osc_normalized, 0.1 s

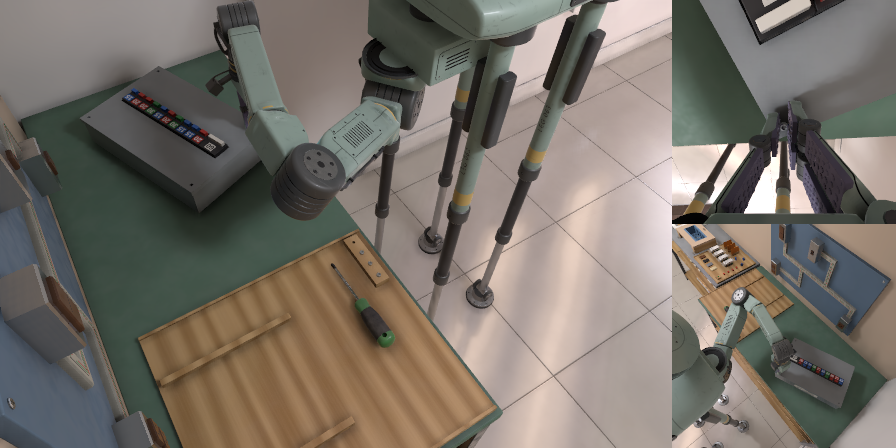R 462 -175 97, 0 0 -100, -9 -100 0, 8. Base. Camera 792 680 923, -32 -51 -80, -84 54 -1

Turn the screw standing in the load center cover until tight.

[-0.005, -0.006, 0.000, 0.000, -0.001, -0.335, 1.00, 0.000, 0.000, 0.000]
